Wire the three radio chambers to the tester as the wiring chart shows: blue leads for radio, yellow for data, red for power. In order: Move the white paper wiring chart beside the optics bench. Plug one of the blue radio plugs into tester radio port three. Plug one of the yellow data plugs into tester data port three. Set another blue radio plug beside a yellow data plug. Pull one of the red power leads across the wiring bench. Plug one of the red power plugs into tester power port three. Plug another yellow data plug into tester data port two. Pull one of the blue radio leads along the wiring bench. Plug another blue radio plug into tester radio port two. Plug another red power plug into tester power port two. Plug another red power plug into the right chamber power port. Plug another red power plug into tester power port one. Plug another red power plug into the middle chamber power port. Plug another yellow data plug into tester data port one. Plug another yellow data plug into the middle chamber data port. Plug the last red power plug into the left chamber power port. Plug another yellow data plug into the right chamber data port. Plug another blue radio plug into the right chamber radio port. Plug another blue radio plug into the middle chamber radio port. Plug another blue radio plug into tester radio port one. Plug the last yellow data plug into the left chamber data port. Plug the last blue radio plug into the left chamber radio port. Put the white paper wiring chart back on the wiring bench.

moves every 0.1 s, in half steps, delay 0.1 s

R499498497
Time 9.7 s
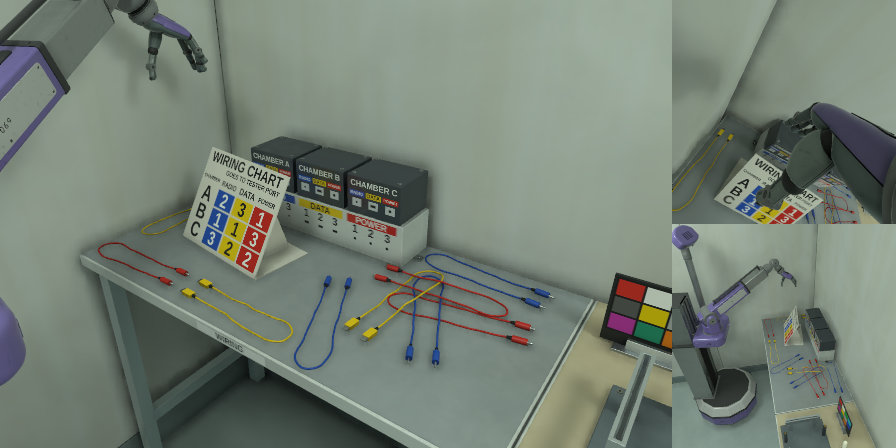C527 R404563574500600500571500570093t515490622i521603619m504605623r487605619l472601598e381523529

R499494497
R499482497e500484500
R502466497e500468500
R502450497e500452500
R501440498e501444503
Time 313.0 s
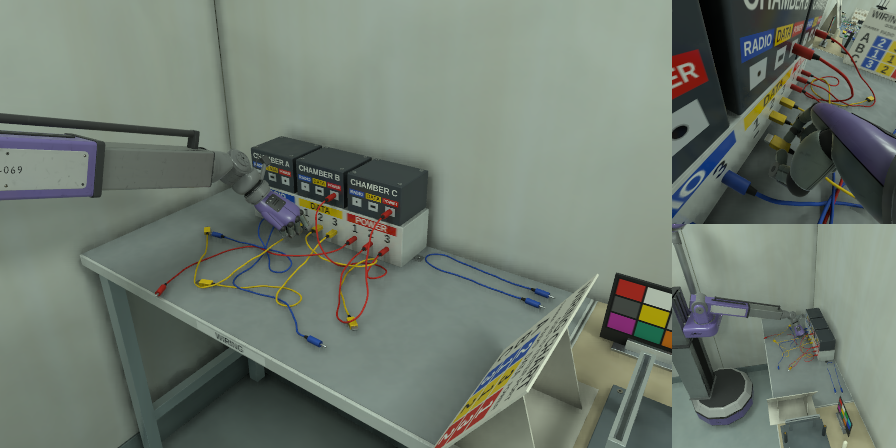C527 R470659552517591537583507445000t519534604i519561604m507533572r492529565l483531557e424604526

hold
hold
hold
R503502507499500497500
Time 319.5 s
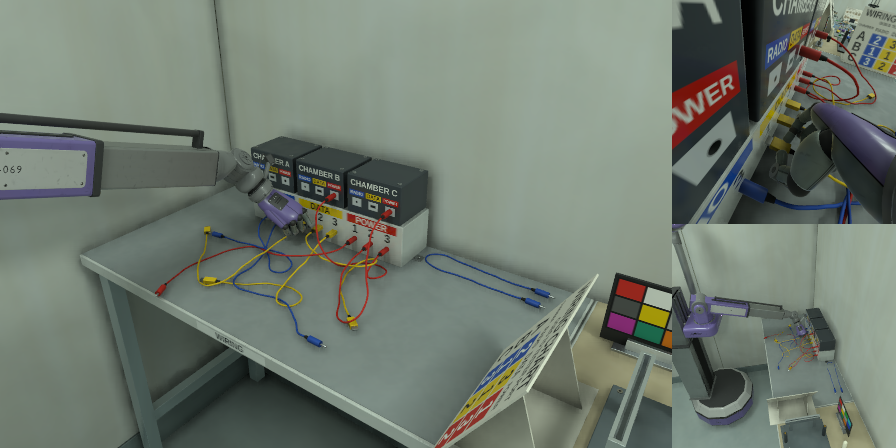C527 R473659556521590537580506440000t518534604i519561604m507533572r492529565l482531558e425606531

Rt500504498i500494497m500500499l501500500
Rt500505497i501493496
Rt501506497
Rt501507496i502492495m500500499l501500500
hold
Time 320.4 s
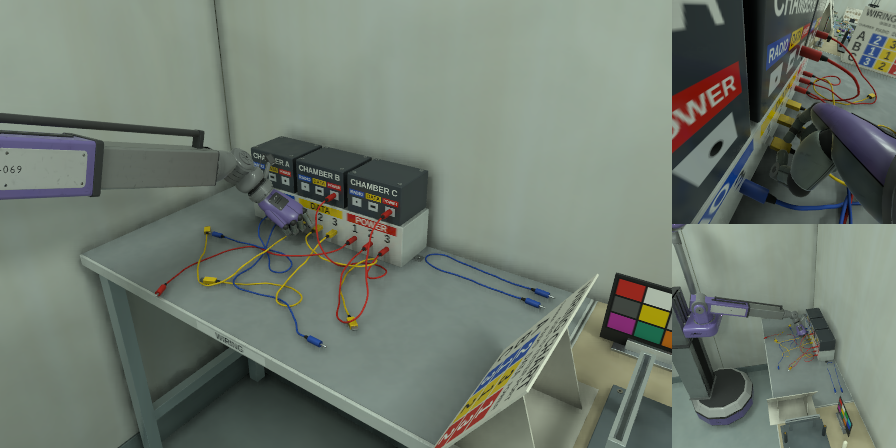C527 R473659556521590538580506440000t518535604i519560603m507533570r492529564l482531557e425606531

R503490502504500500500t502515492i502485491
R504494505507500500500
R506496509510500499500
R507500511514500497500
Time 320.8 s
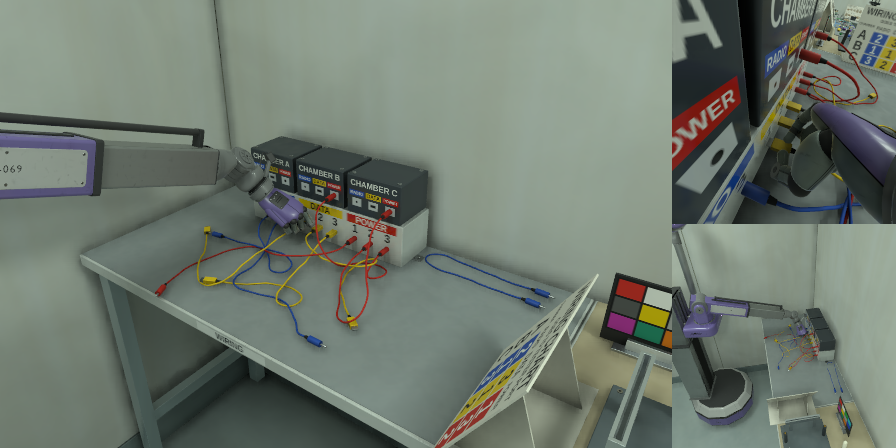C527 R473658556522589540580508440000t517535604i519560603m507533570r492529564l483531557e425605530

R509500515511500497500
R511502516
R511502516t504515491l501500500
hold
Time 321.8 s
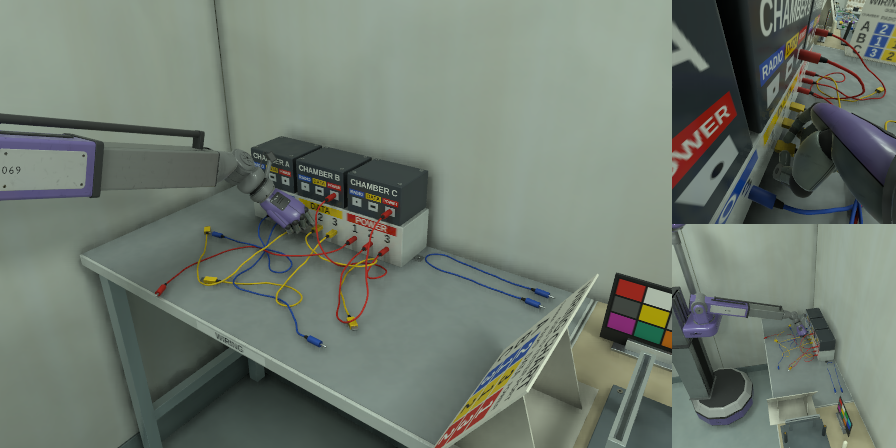C527 R474658557523586546580510440000t515535603i519560603m507533570r492529564l483531557e426606529

R501498498t500499500i500501500l500500501
R500500500499500502500l501500500
R498508496t500498500i500500499l501500500
R494516491
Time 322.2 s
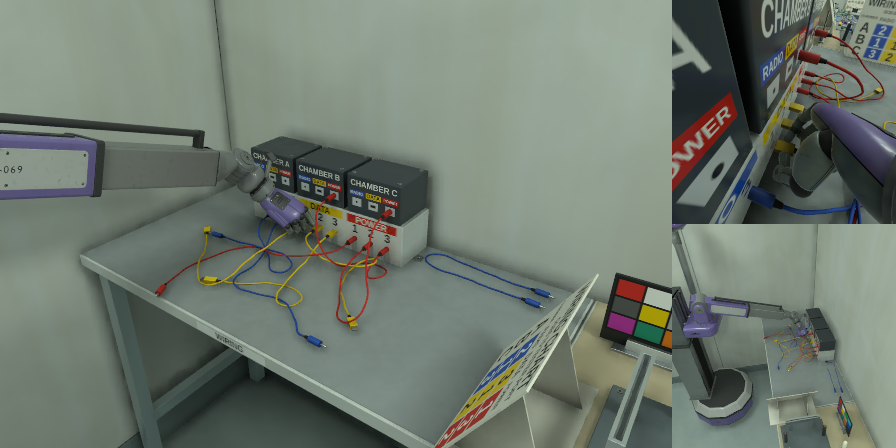C527 R474658557523587545579510440000t514534604i519562604m507533570r492529564l482531557e426605529

R491514487t500494501i500504501m500500501r500500501l500500501
R491506487t501494501i499505501m500501508r500501505l500500502
Rt502496500i498506502m499501511r500501506l500501508
Ri498505502m499502511r500500507l501500508
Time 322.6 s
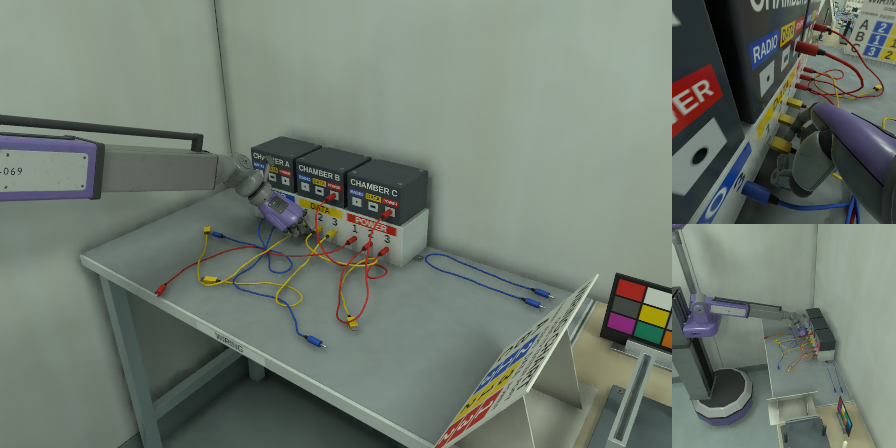C527 R473660556523587544579510440006t515528605i519565604m507533575r492529567l482531558e424607528

Rt502502499i499500501m499503510r499502510l500502511
Rt501505500i500496500m500503506
Rt501505500
Ri501495499
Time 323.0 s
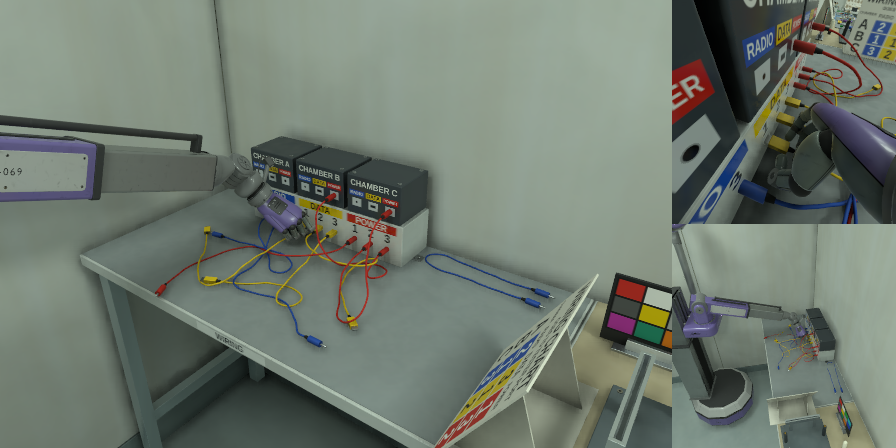C527 R473660555523587544579510440004t517532604i518565605m506536586r491531578l482532570e424607528

Ri501495499
Rt500501500i501495499
Rt500498500i500499500
Rt501504497i501495497m500499498r500499497l500500499
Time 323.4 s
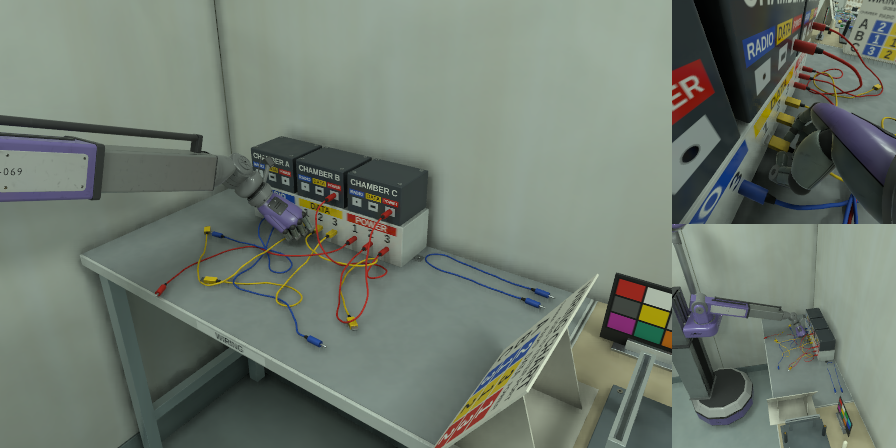C527 R473660555523587544579510440001t517532604i519561605m506536587r491532579l482532570e424607527

Rt501511494i502489493m500498496r500499496l501499496
R498496499t502515492i503486491m500498496r500499496
R500494500m500498496r500499496l502499496
Rt501516492i503485491m500498496r500499496l502500496
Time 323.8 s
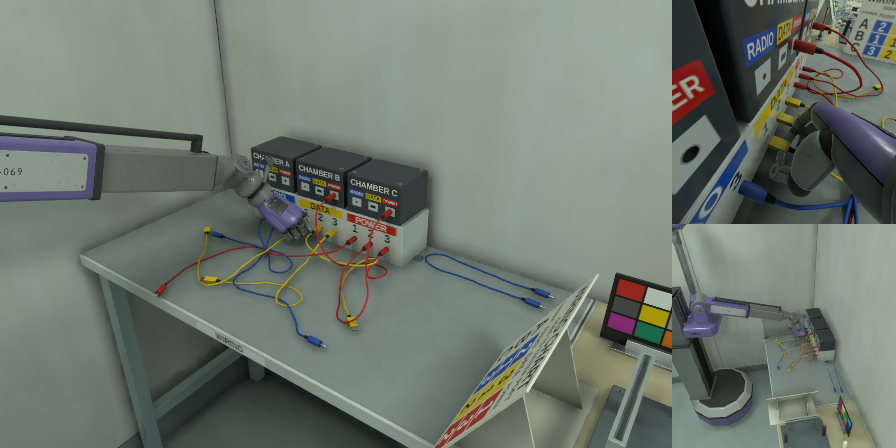C527 R473660556523587544579510440000t518534603i519559603m507534583r491531575l483531566e424607528

R501494498m500499496r500499496l501500496
R501496498m500499496r500499496l501499496
Rm500499496r500499496l500499496
Rm500499496r500499496
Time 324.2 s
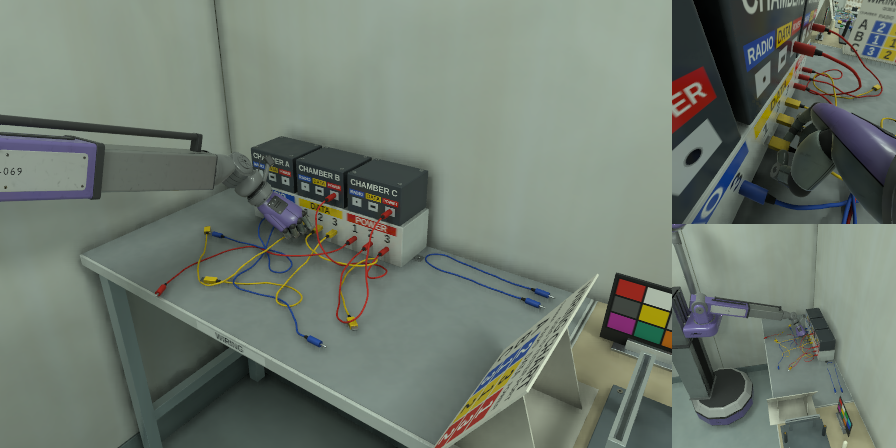C527 R473660555523587544579510440000t517535604i519560604m507533578r492529571l484531561e424607528

Rm500499496r500499496l500500498
R500494500t502514491m500499496r500500496l500501498
R503494502
R504494505m500500497r500500497
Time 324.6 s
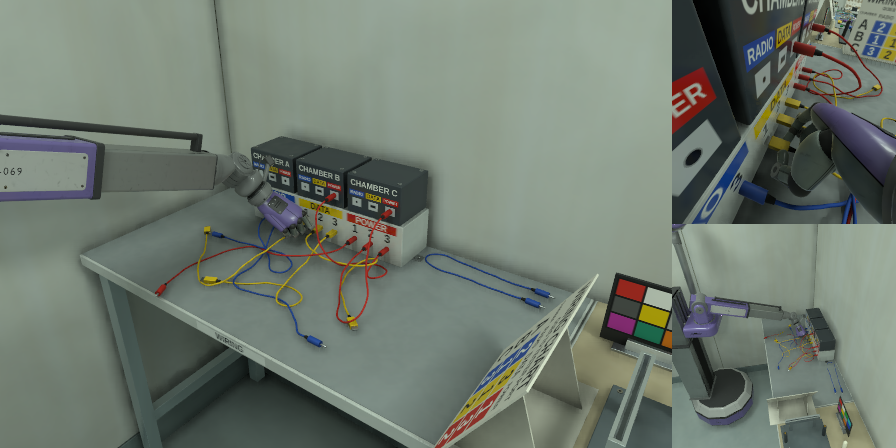C527 R473659555523587544579510440000t517535604i519560604m507531573r492528566l483531557e424606528

R506498509
R507498511m500501498r500500497
R510498514
R509498515
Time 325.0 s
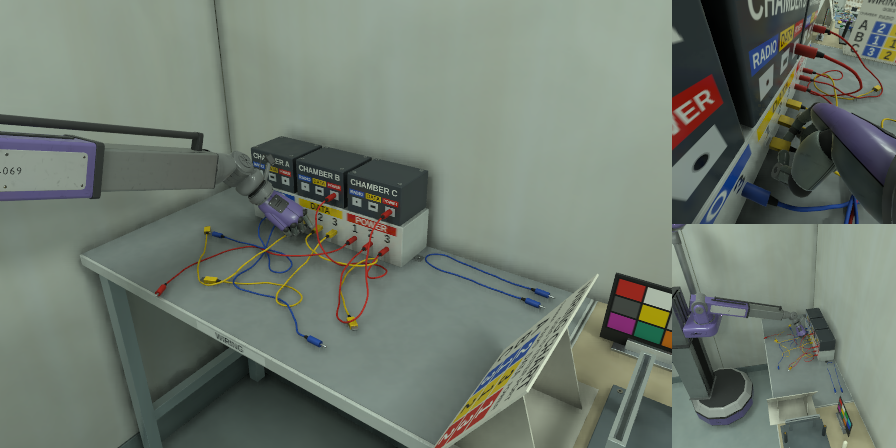C527 R473659556523587544579510440000t516535603i519560604m507532570r492528565l483531557e425606529

R509500513
hold
R506498509
hold
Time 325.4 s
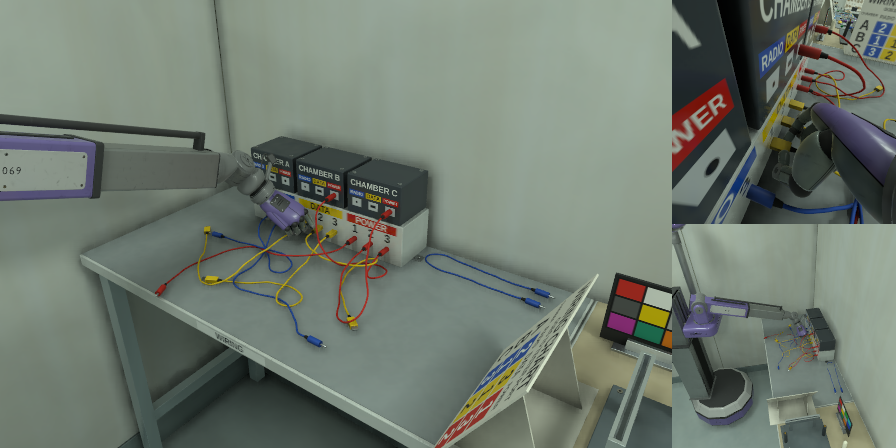C527 R474659557523587544579510439000t515535603i519560604m507532570r492528564l483531556e426607529

Rt505514492
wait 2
R502500504t502507496i501492495r500500499
R500500500t499500500i500501500r500500501
R498498499r499500500
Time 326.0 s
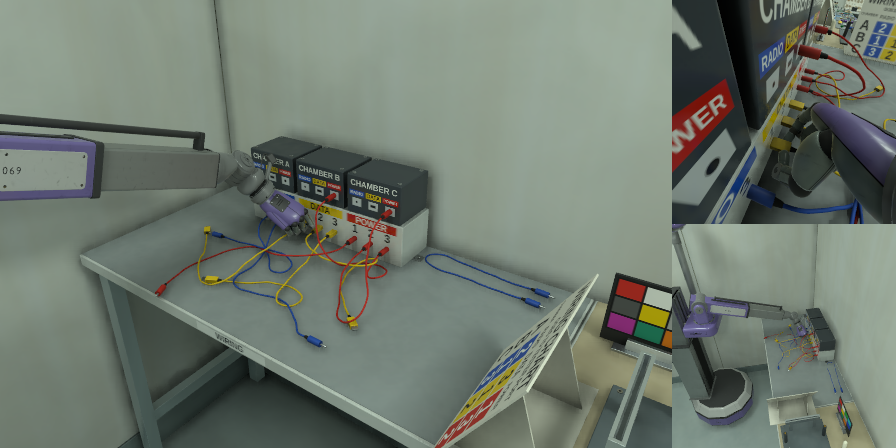C527 R474659557523586545579510440000t516535604i519561604m507532570r492528564l483531556e425606529

R499496497t500499500r500500499
R498494496t500498500i500499500r500500499
R497488493i500501500
R491474487t500495499i500504500m500500501r500500501
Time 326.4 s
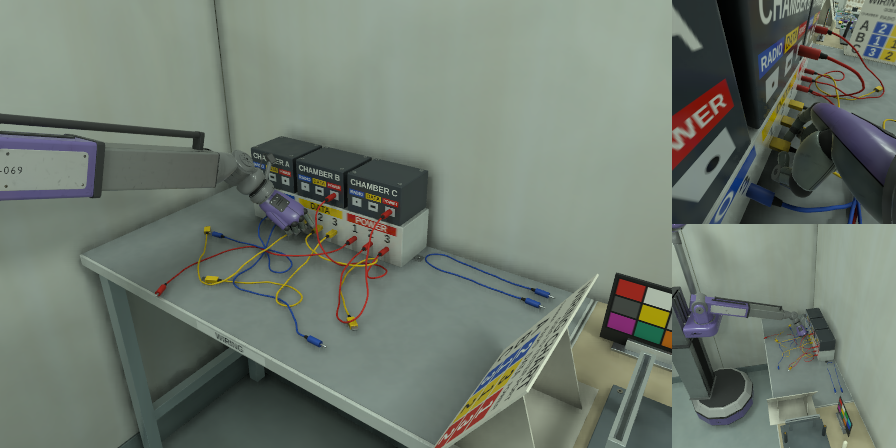C527 R473659557523587544579510440000t515533604i519563605m507532570r492528565l483531557e425606529

R486458482t501497500i500502500m500501505r500500503l500500502
R472452480497494501500t501496500i499503500m500501508r500500504l499501504
R458456483494488501500t501498500m500502509r500500505l500500505
R429460489492482502500t501499500m500503509r499502508l500500509
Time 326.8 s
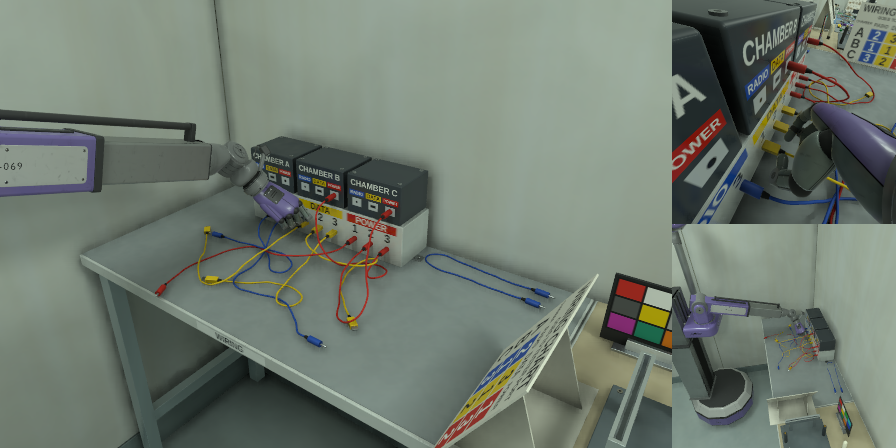C527 R468651554521588544581509443007t516529604i518567605m507533577r492528569l482532560e421598525

R403462496492478502500m500502508r499502507l500501507
R385472503492476502500r500501503
R377484508492476502500t501500500m499501503r500501502l500501502
R377496512492476502500m499501502r500501502l500500502
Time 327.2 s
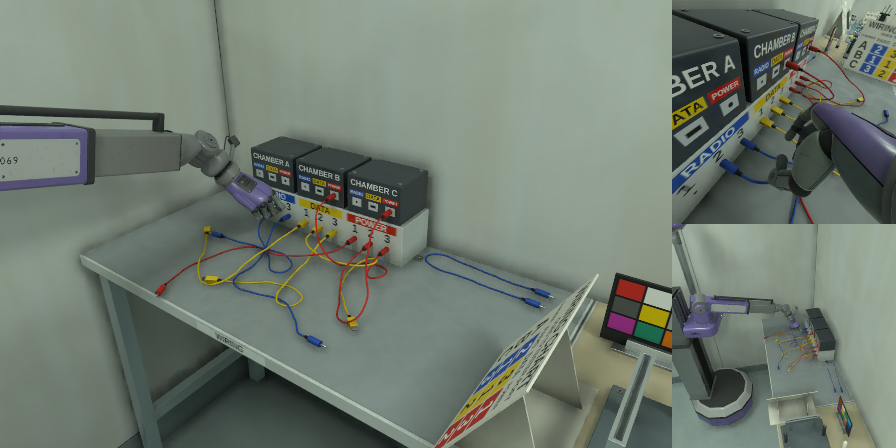C527 R445646555513590541590507457008t517528604i518567605m506536585r492530576l482532567e404593522

R378504513492478502500l500500502
R379514516490476501500l500500502
R384522519490476501500
R398530519492478502500l500500502
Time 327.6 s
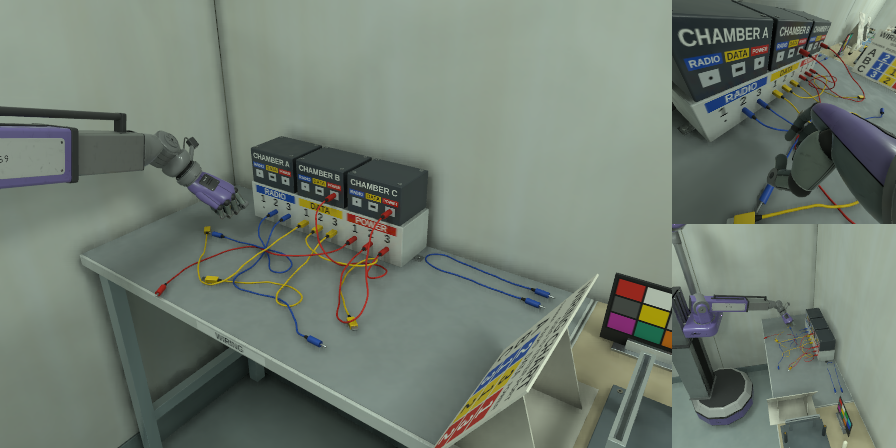C527 R424648558508593537595505469008t518528604i518567605m506536586r491531578l482532569e385594522

R418534517493480500500
R442532513494484501500
R465526511496486500500
R482518505497492501500
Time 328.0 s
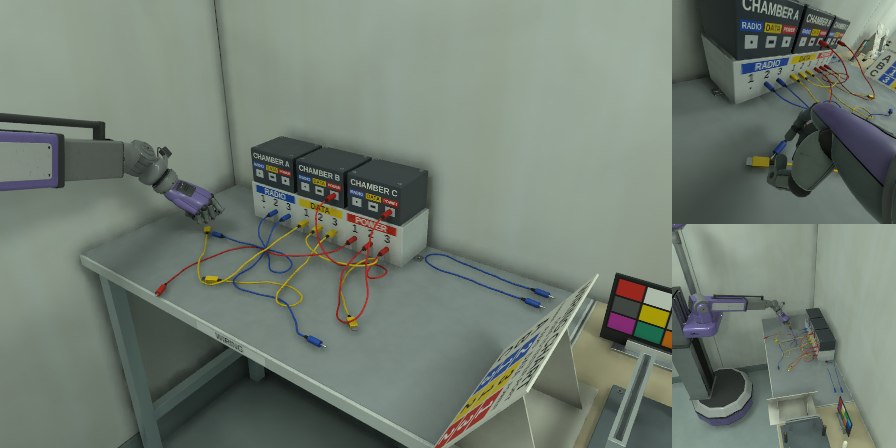C527 R411655561504594533598503480008t518528604i518567605m506536586r491531578l482532570e376599524

R493510503
R497504501499498502500
hold
hold
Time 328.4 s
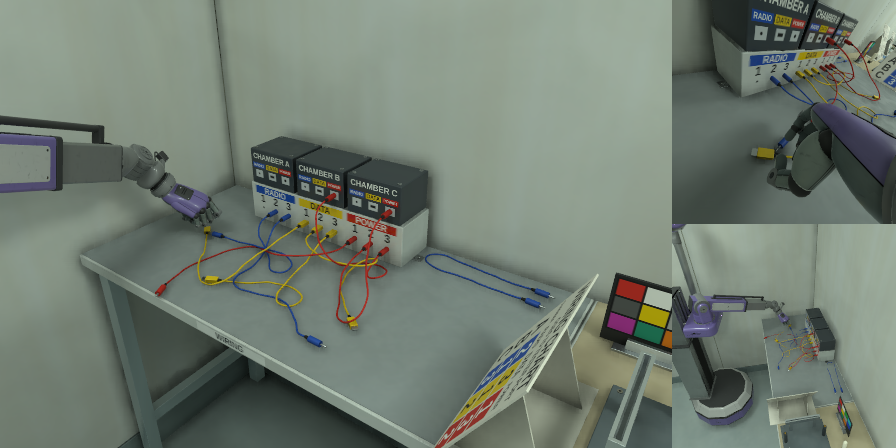C527 R410656562503595532598504482008t518528604i518567605m506536586r491531578l482532570e375600524

R501498498
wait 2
R502500501503490499500t500501500i500499500
R505504503506480499500t500504499i500496499m500500499r500500498l501500499
R507510504510466499500t500501500i500499500m500500501r500500499l500500501
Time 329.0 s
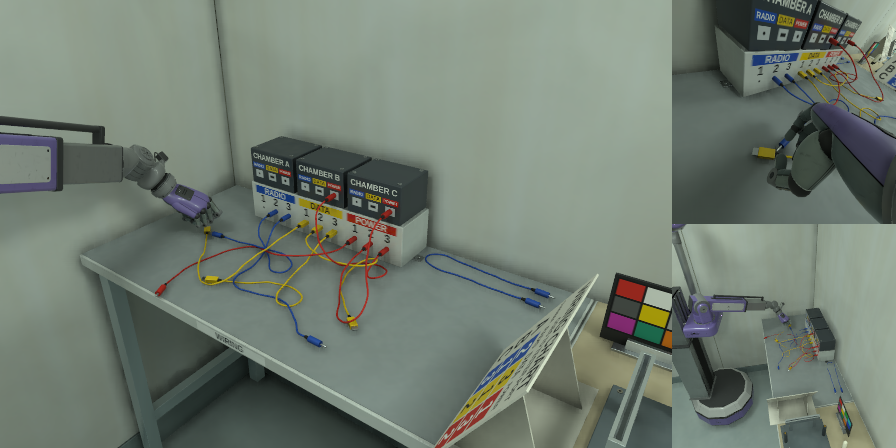C527 R410657562501594534599503488007t518530604i518566605m506536586r491531578l482532570e376601523

R507514507512458500500t500504499i500496499m500500499r500500498l501500499
R507516504512462500500t500499501i500501501m500500501r500500501l500501501
R505516503509470501500
R502524504
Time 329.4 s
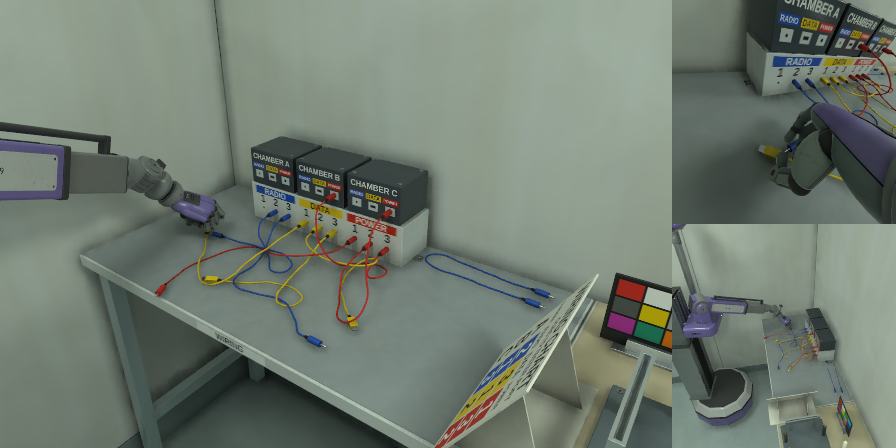C527 R411660564492592539599504512005t518531604i518565605m506536586r491531578l482532570e381605516

R500532507503492499500t500499500
R499534506r500500499
R501528503502500501500t500502500i500498499
R501518498t500505500i501495499
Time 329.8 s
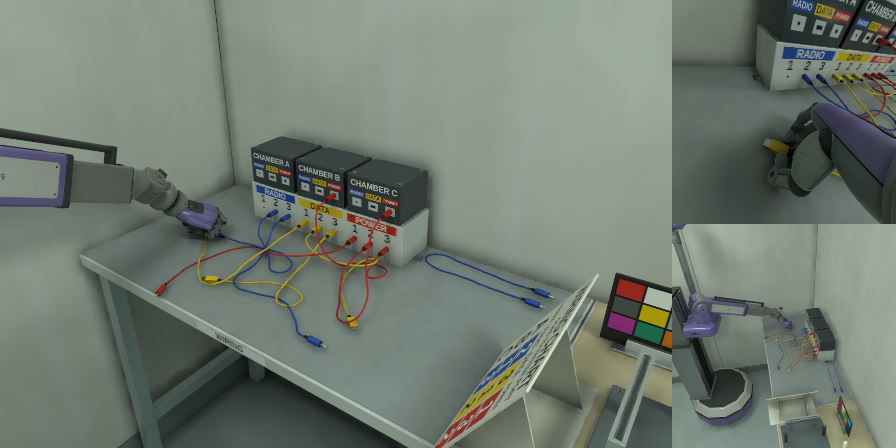C527 R411666566491591540599503516004t518531604i518565605m506535586r491531578l482533570e382610516

R499512497
Ri500495499
Rt500498500i500499500
Rt500501498i500496498m501500500r500499498l501499499
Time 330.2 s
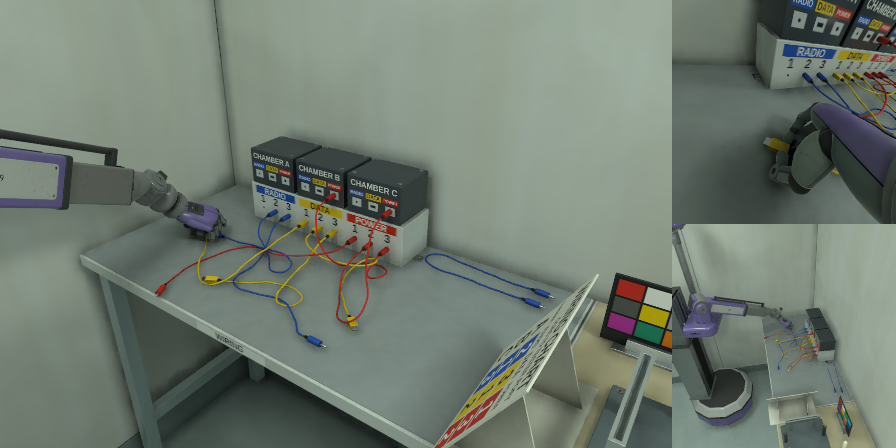C527 R411666565491591540599503516000t518533604i518562605m506535585r491531578l482533570e382610516

Rt500505497i501493496m501499496r500499496l501499496
Rt501508496i502492495m501498496r500499496l502499496
Ri501493496m500498496r500499496l502499496
Rt501509496i502492496m500499496r500499496l502500496
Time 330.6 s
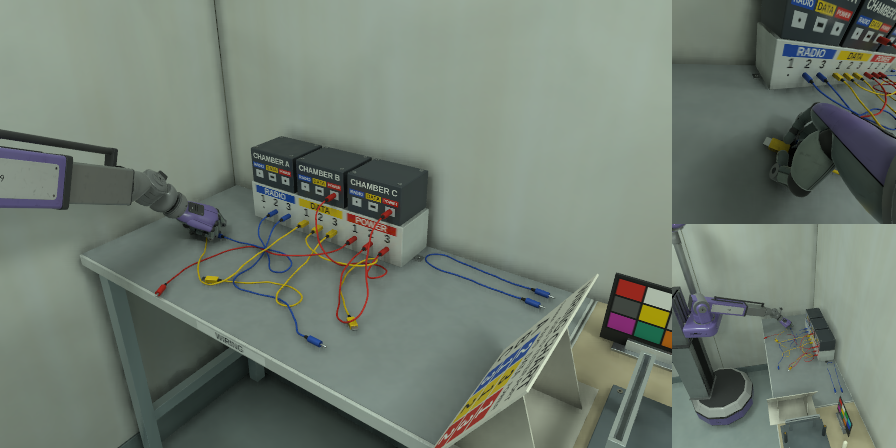C527 R411666565491591539599503516000t518534603i519560603m506534581r492530575l483531566e382610516

Ri501492497m500499496r500499496l501499496
R500502500m501499496r500499496l501499496
R500496500m501499496r500499496l500499496
R500488500m500499496r500499496
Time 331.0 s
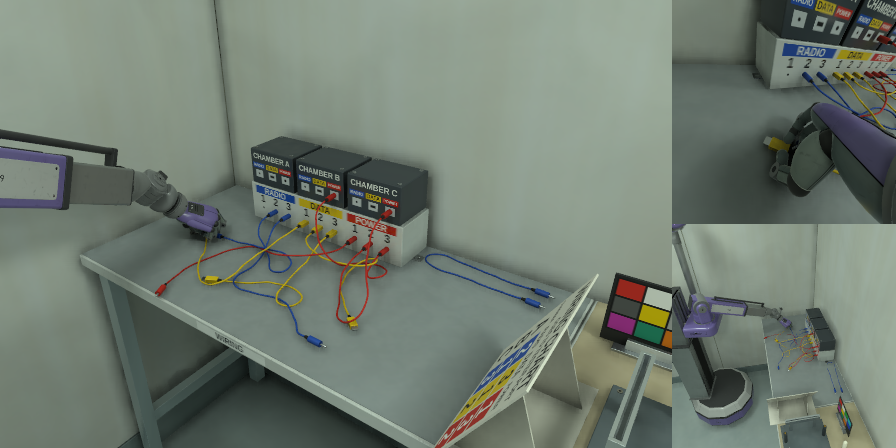C527 R411666565491591540599503515000t518535604i519560604m507533576r492529570l484530560e382610516

R501480498m500499496r500499496l500500498
R501470498t500507496i501493497m500499496r500500496l500501498
R501464498t500504496i501496498m500500496r500500496
R501466498t499503497i500497499m500500498
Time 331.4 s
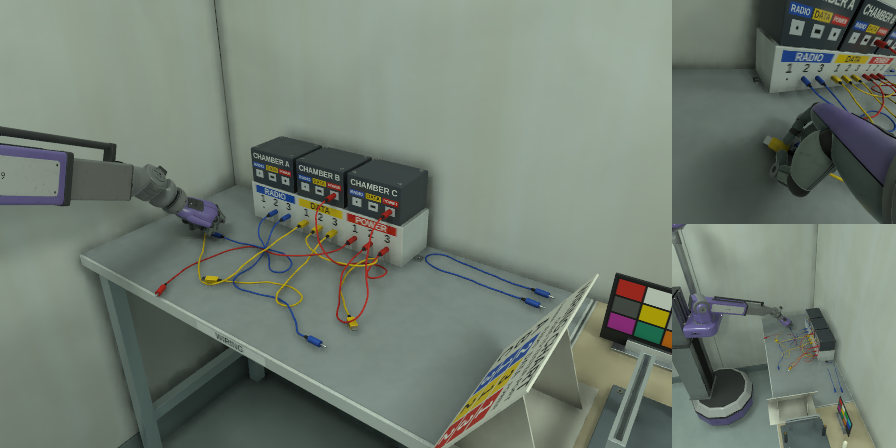C527 R411661566490591540599504515000t518534605i519559604m507533571r492528566l483531557e382606516

R499474497m500500501r500501498l501500501
Rl501500502
hold
R501496498
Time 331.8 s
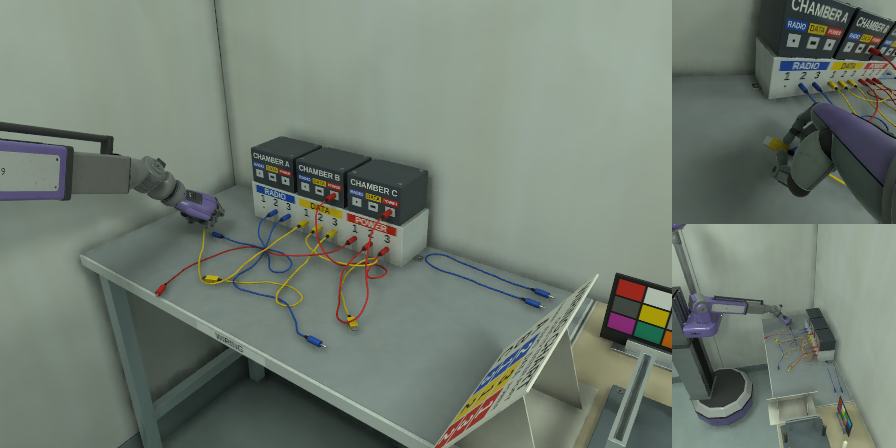C527 R411658565490591540599504515000t518535605i519560604m507532572r492529565l483531557e382603516

hold
hold
hold
R501488494500512500500
R505480489500526500500
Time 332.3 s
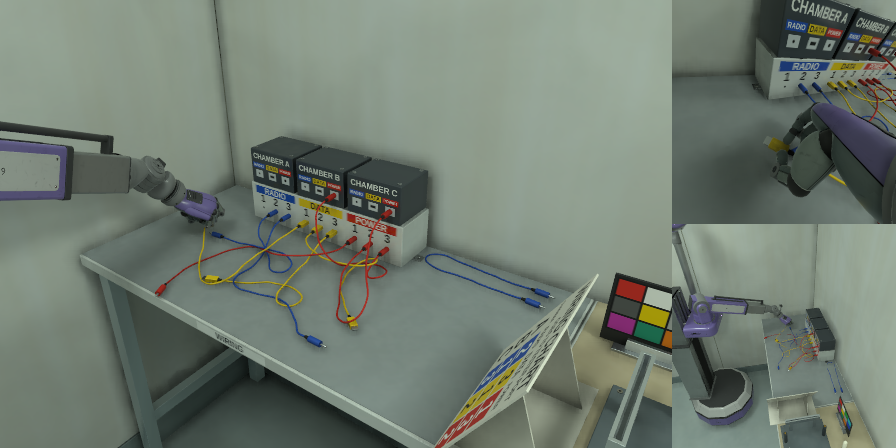C527 R411658565491591540599504513000t518535605i519560604m507532572r492529565l483531557e381603516

R509474478500544500500
R517476466500556500500t500504496i501497498m500500501
R525484457498564499500t500505496i501496498m500500499
R528494451498566499500t500506495i501495497
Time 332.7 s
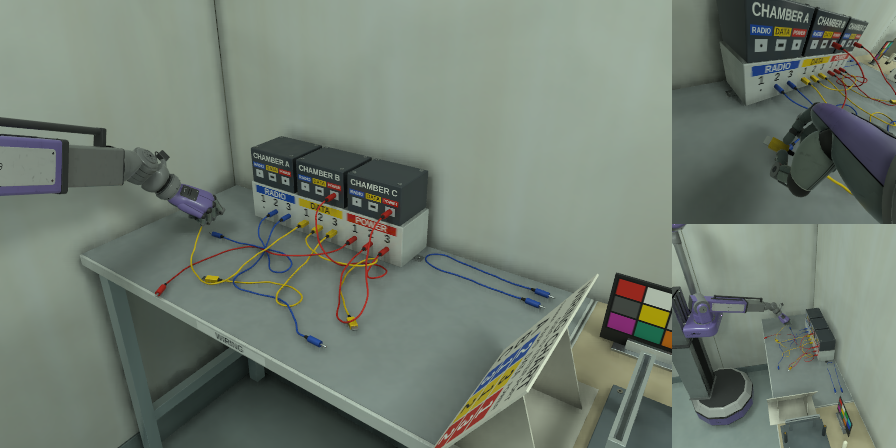C527 R415654560505591541598504479000t518535604i519560604m507532572r492529565l483531557e378599519

R529506450498566499500t500507495i501494497r500500498l501500500
R529514450500564500500i501493497m500500499
R526526455500566500500t500508494i501492496r499500497
R523532460499564502500
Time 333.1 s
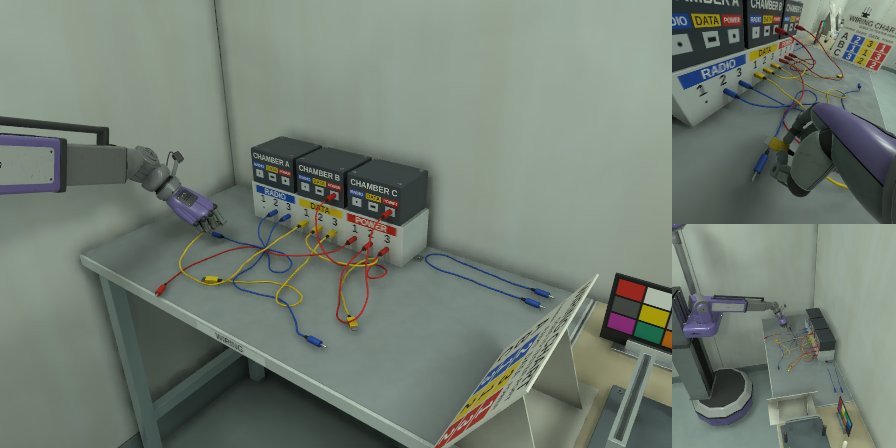C527 R421656550522591536580504440000t518535604i519560604m507533570r492529565l484531557e379602524

R516532475497552501500
R510526485497536501500r500500498l500500501
R503528492498520499500
R500530496t500506495i501495498m500500499
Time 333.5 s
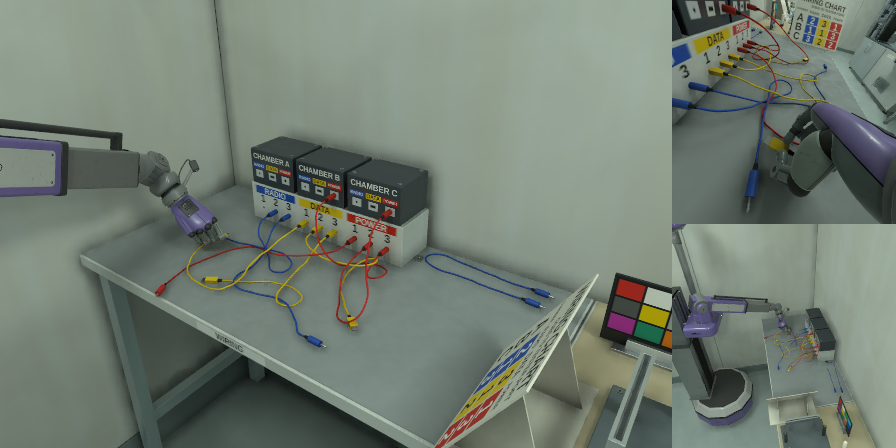C527 R423662546530591528561504421000t518535604i519560604m507533570r492529564l483531557e381607530

R501526498t499503496i500497499
R500516500t499503498i500498499m500500501r500500499
R501508498t500501499i500499499m500500501
R499506497t500499501i500499500r499500500l500500499
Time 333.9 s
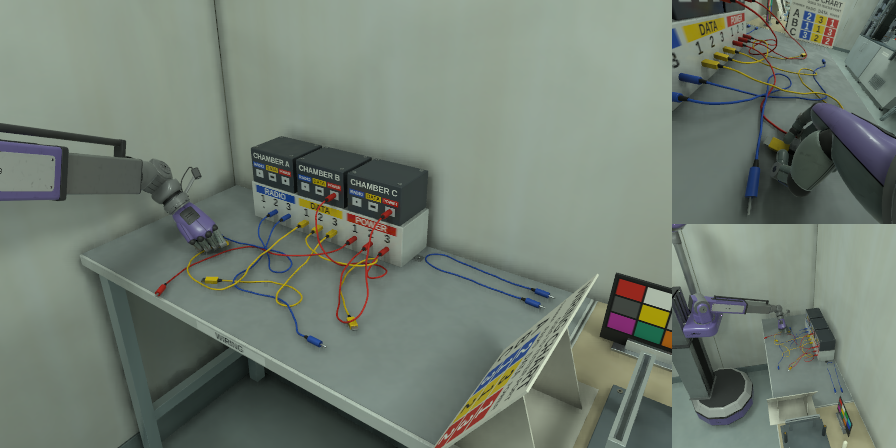C527 R423666547531591527561503421000t518535604i519561604m507533571r492529564l483531557e381611531

Ri500499500r499500500l500500499
Rt500498501i500501500r500500499l500500501
R500500500t500498501r501500500l500500501
R498494499t500496501i500502500
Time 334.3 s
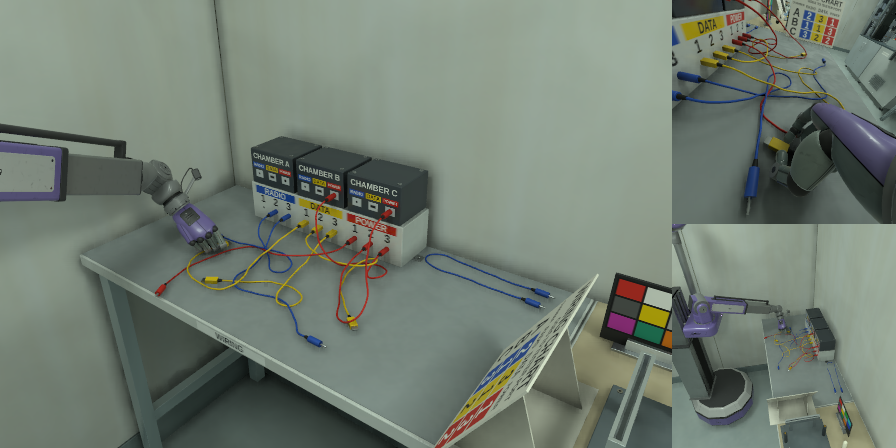C527 R423666546531591527561503421000t518533605i518562604m507533571r492529564l482531556e381611531

R496480495t499494501i499504501m500501505r500500503l500500502
R492466490t499496500m499502510l500500508
R486454484t499499499m499502511r499501509l500501507
R480450483m500502508l500501505
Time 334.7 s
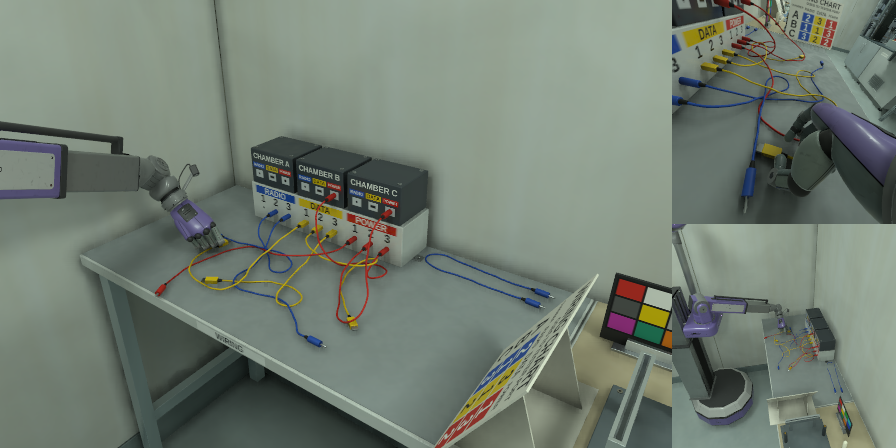C527 R421660545531591527561503421007t517529605i518566606m506534581r492529571l482531563e380606529

R485464486t500501499m500501505l501500505
R494480491m500501503r499502505l500501506
Rm500501503r500501503l500501506
R501496498r500501502l500501502
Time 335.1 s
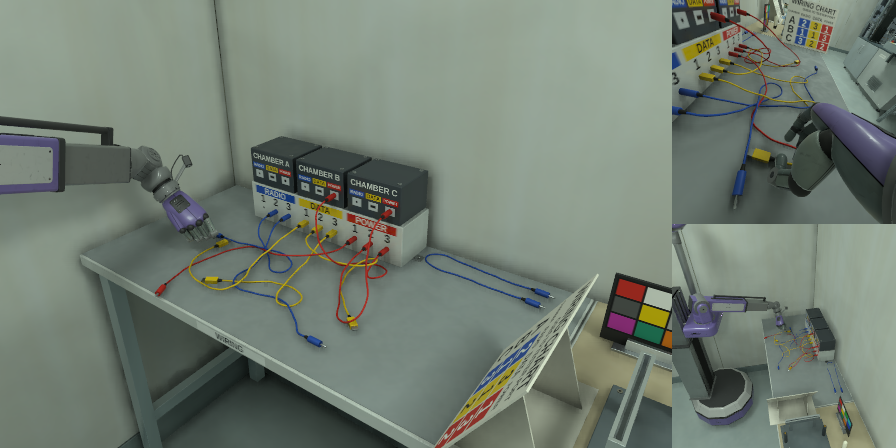C527 R419656544531591527561503421007t517529604i518567606m507535585r491531577l482532569e378602527

Rl500501502
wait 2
R510516511502488501500
R518534523502478501500
R520544524500480500500
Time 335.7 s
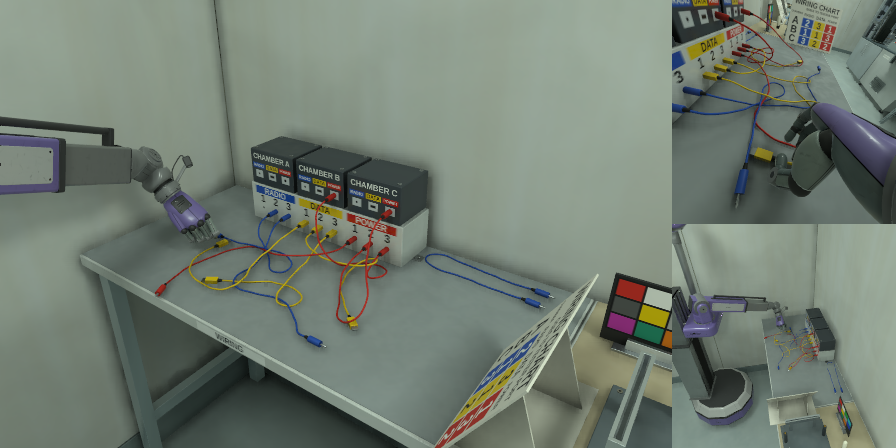C527 R421659546528591530566504425007t517529604i518567606m507536586r491531578l482532570e379605527

R514540516500490500500
R506534506
R503526499t500501500i500498499
R501516498t500505500i501495499
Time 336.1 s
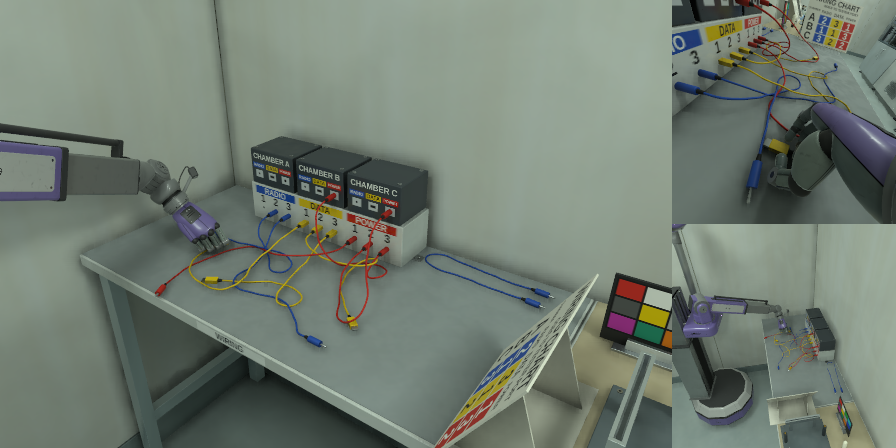C527 R423667548527591531569504428006t518530604i518565605m507536586r491531578l482532570e381611528

R501508498i501495499
Ri500496500
Ri500496500
Rt500500499i500498500r500500499
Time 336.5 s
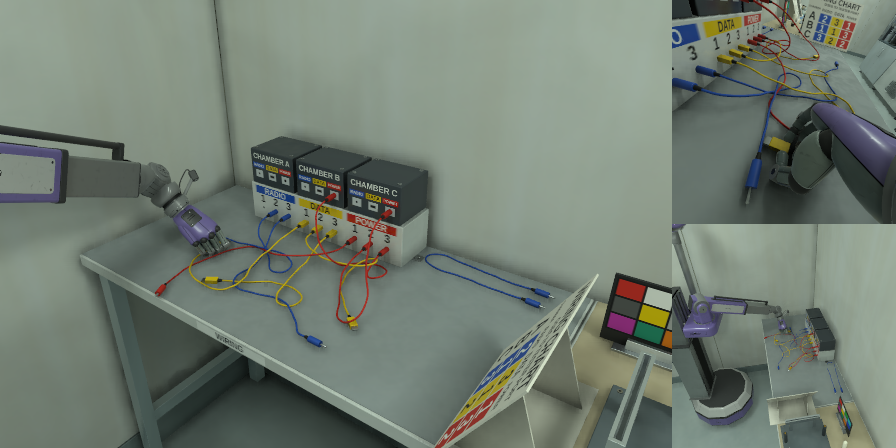C527 R423667548527591531569504428000t518533604i518562604m507536586r491531578l482532570e381611528

Rt500503497i501495498m500499497r500499496l501499497
Rt500506496i501493496m500498496
Ri501494497m500498496r500499496l502499496
Rt501508497i502492497m500498496r500499496l502500496
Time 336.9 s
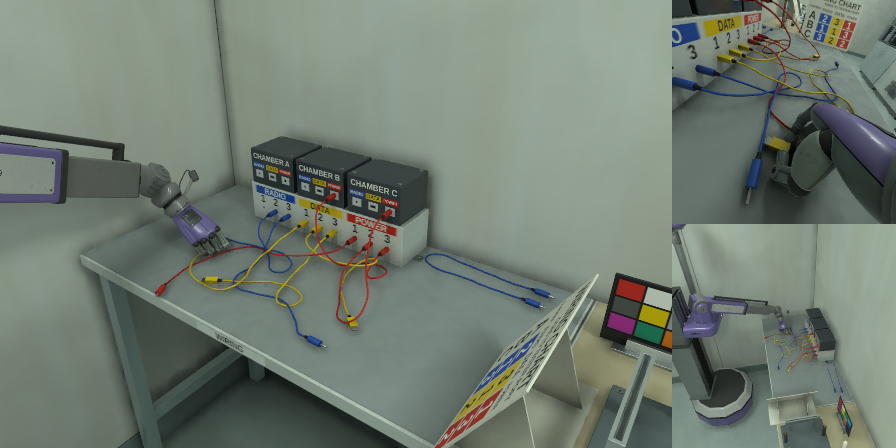C527 R423667548527591531569504428000t518534603i519560603m507534582r492530575l483531567e381612528

Rm500498496r500499496l502500496
R500496500i501492497m500499496r500499496l501499496
R500488500m500499496r500499496l500499496
R501482498t500507496m500499496r500499496l500499496
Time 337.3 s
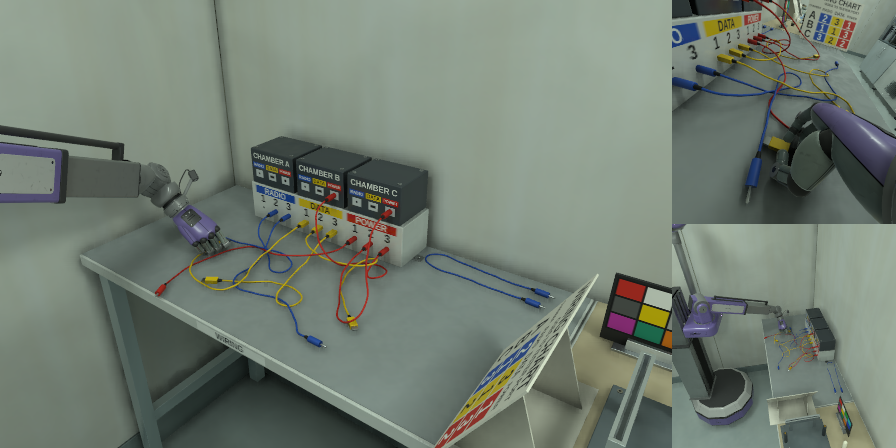C527 R423666548527591531569504428000t518535604i519560604m507532577r492529570l484530560e381611528

R501476498t500504497i501494497m500499496r500499496
R499470497t500502498i501496498m500500496r500499496l500501498
R499466497r500500497
R499468497m500501498l500501501
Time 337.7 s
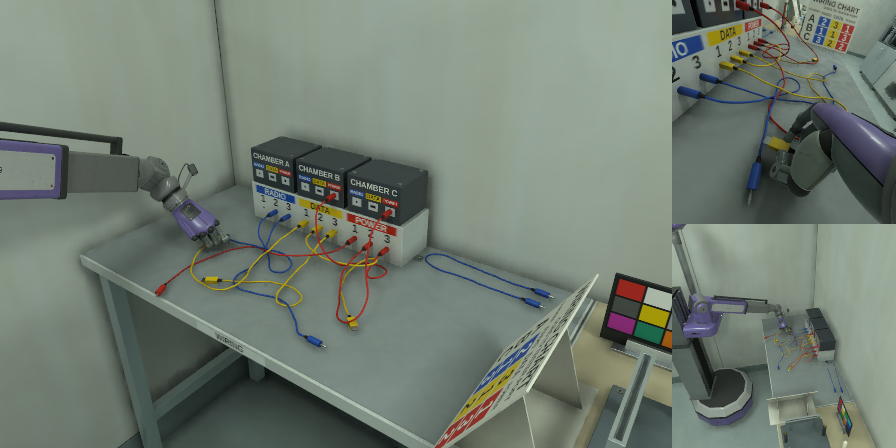C527 R423662548527591531569504428000t518535604i519561604m507532573r492528566l483531557e381607528

R501474498r500501498
R501484498
hold
hold
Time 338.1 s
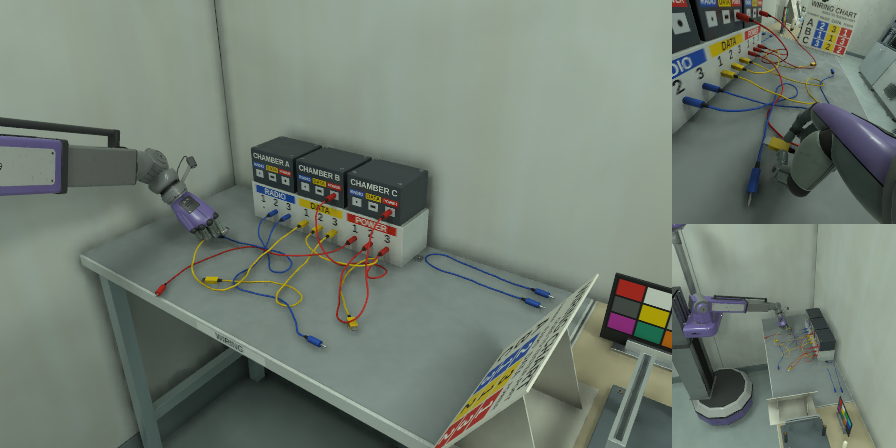C527 R423658548527591531569504428000t518535604i519561604m507532572r492529566l483531558e381604528

hold
R509482496500498500500
R522464495
R543446492502496501500
R564440488503494499500
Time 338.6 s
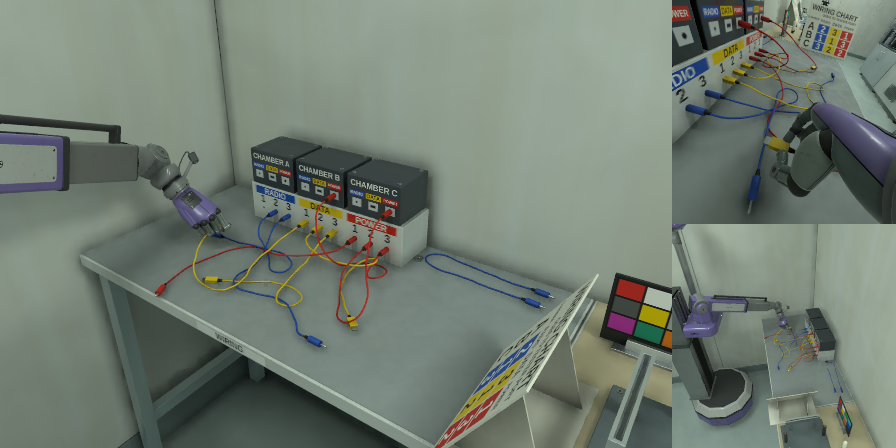C527 R427653548526591531570504429000t518535604i519561604m507532572r492529566l483531558e384599527

R589436485503494499500
R602438484501494498500
R614444484501494498500m500500501
R614452484502494497500
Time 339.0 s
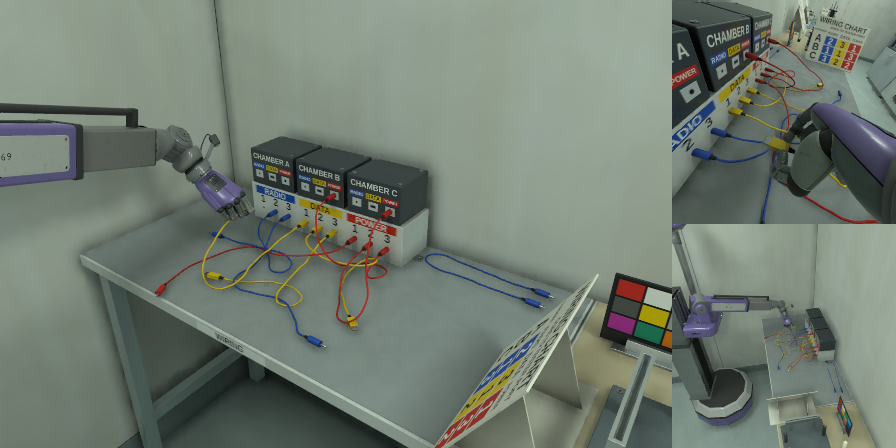C527 R445641545525591533573505432000t518535604i519561604m507532572r492529566l483531558e400589523

R619458487504494498500t500503498i501494497m500500499r500501498l501500500
R620462490504492498500t500504498i501493497
R609474495504492500500t500505497i501492496r499500497
R593484499504494500500t500506497m500500499
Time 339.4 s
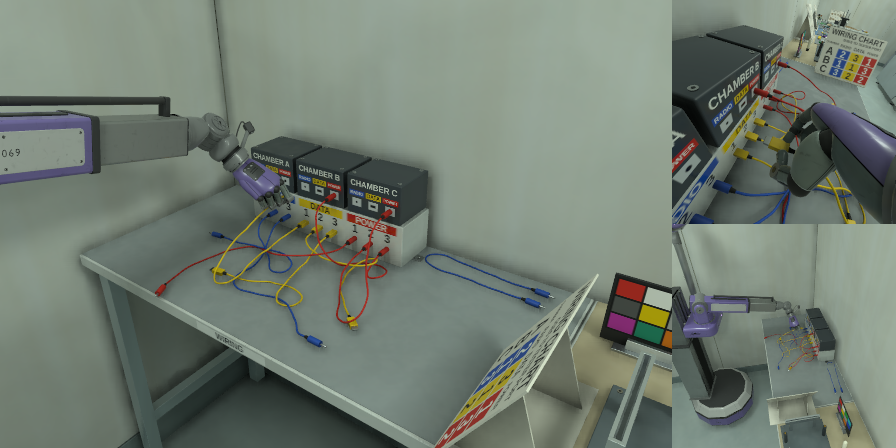C527 R467634543523590536577506436000t518534604i519560604m507532571r492529565l483531557e419584520

R570494506504496500500t500507496i502491495
R548498506504496498500r500500498
R526500507503496499500l501500500
R514500504503498499500t500504497i500494497m500500499
